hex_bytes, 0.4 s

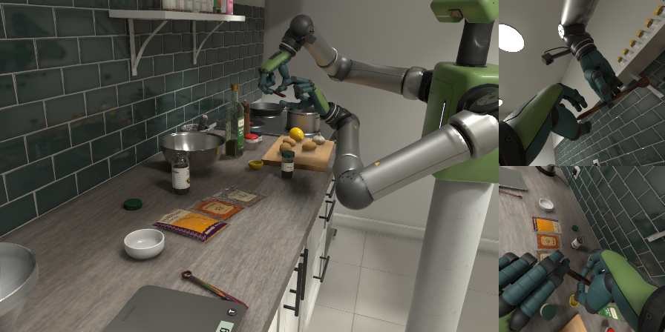R 81 213 1237, 8 100 3, -95 9 -30, 2, tips 17 34 106, 19 57 107, 6 45 65, -10 42 58, -22 41 53. L 107 202 1177, -99 9 -12, 9 100 0, 28, tips 15 -25 124, 24 -68 125, 6 -68 125, -10 -40 66, -21 -39 59. Camera 515, 1 34 94, 100 -2 0

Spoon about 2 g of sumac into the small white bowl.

800800800800800800FFB800800800800800800800800800800800800800800800800800800800800800CF77FF7BC80380083F802800833800800800800800800800
